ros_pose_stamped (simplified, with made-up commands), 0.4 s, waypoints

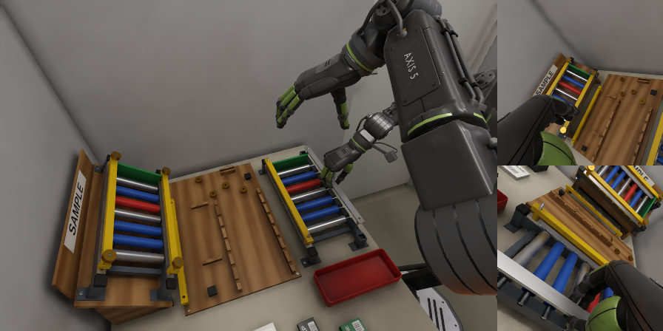R 384 -100 94, 7 2 -100, 82 56 7, 12, tips 16 33 124, 25 60 125, 7 60 125, -10 43 56, -22 42 51. L 455 90 459, 0 0 -100, -100 0 0, 96, tips 15 12 123, 21 -106 124, 4 -106 125, -13 -107 122, -28 -104 102. Base. Camera 419 553 782, 26 -67 -70, -95 -31 -6
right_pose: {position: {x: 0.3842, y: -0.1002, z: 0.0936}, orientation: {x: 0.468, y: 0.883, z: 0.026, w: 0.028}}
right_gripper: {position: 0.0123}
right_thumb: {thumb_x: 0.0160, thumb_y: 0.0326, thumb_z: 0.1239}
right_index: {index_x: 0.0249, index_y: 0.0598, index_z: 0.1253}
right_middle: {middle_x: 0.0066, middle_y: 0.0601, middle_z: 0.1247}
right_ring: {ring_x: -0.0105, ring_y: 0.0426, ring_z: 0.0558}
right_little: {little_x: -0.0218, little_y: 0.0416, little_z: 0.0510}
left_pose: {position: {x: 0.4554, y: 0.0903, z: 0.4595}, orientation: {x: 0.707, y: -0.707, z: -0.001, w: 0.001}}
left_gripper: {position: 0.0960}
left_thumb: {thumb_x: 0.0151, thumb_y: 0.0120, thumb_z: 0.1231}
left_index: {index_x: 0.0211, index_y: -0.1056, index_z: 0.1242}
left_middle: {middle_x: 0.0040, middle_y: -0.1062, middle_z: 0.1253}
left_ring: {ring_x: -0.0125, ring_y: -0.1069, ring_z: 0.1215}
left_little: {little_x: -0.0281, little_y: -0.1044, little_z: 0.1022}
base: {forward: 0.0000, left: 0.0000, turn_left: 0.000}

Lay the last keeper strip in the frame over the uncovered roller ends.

right_pose: {position: {x: 0.3857, y: -0.0995, z: 0.0874}, orientation: {x: 0.467, y: 0.883, z: 0.022, w: 0.041}}
right_gripper: {position: 0.0000}
right_thumb: {thumb_x: 0.0194, thumb_y: 0.0577, thumb_z: 0.1139}
right_index: {index_x: 0.0223, index_y: 0.0479, index_z: 0.1211}
right_middle: {middle_x: 0.0056, middle_y: 0.0487, middle_z: 0.1197}
right_ring: {ring_x: -0.0107, ring_y: 0.0429, ring_z: 0.0554}
right_little: {little_x: -0.0214, little_y: 0.0415, little_z: 0.0510}
left_pose: {position: {x: 0.4552, y: 0.0903, z: 0.4596}, orientation: {x: 0.707, y: -0.707, z: -0.001, w: 0.001}}
